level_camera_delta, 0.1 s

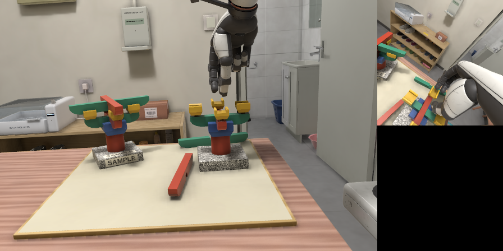R 77 122 844, -9 100 -1, -9 1 100, 35, tips 21 38 176, 34 95 178, 9 94 177, -14 57 93, -30 55 84. Base. Camera 324, -2 25 97, 100 6 0

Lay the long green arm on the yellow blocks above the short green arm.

R505502552501497496498t500501500i500499500m500500500r500500500l501500500 B500500500
